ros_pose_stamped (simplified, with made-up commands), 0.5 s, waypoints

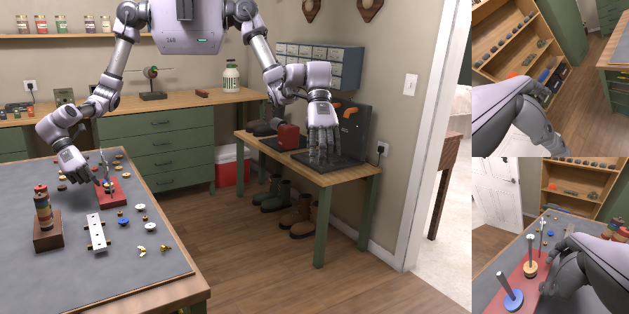R 459 -274 90, -25 35 -90, 86 51 -4, 22, tips 15 21 124, 23 72 126, 5 44 74, -11 40 66, -27 38 59. L 592 425 254, 0 0 -100, -100 0 0, 96, tips 15 12 123, 26 -105 124, 5 -106 125, -16 -106 122, -40 -102 103. Base. Camera 1496 253 584, -93 -4 -36, -5 100 0
right_pose: {position: {x: 0.4591, y: -0.2744, z: 0.0905}, orientation: {x: -0.486, y: -0.846, z: -0.089, w: 0.200}}
right_gripper: {position: 0.0224}
right_thumb: {thumb_x: 0.0147, thumb_y: 0.0206, thumb_z: 0.1243}
right_index: {index_x: 0.0227, index_y: 0.0722, index_z: 0.1258}
right_middle: {middle_x: 0.0050, middle_y: 0.0437, middle_z: 0.0736}
right_ring: {ring_x: -0.0113, ring_y: 0.0398, ring_z: 0.0656}
right_little: {little_x: -0.0271, little_y: 0.0377, little_z: 0.0591}
left_pose: {position: {x: 0.5925, y: 0.4250, z: 0.2540}, orientation: {x: -0.707, y: 0.707, z: -0.001, w: 0.000}}
left_gripper: {position: 0.0960}
left_thumb: {thumb_x: 0.0150, thumb_y: 0.0120, thumb_z: 0.1231}
left_index: {index_x: 0.0259, index_y: -0.1054, index_z: 0.1244}
left_middle: {middle_x: 0.0050, middle_y: -0.1062, middle_z: 0.1253}
left_ring: {ring_x: -0.0161, ring_y: -0.1063, ring_z: 0.1217}
left_little: {little_x: -0.0397, little_y: -0.1020, little_z: 0.1032}
base: {forward: 0.0000, left: 0.0000, turn_left: 0.000}

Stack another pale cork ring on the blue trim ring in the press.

right_pose: {position: {x: 0.3702, y: -0.4027, z: 0.0774}, orientation: {x: -0.485, y: -0.847, z: -0.088, w: 0.201}}
right_gripper: {position: 0.0221}
right_thumb: {thumb_x: 0.0148, thumb_y: 0.0201, thumb_z: 0.1243}
right_index: {index_x: 0.0223, index_y: 0.0723, index_z: 0.1257}
right_middle: {middle_x: 0.0050, middle_y: 0.0438, middle_z: 0.0737}
right_ring: {ring_x: -0.0115, ring_y: 0.0396, ring_z: 0.0659}
right_little: {little_x: -0.0271, little_y: 0.0377, little_z: 0.0593}
left_pose: {position: {x: 0.5921, y: 0.4245, z: 0.2537}, orientation: {x: -0.707, y: 0.707, z: -0.001, w: 0.000}}
base: {forward: 0.0001, left: 0.0002, turn_left: 0.000}
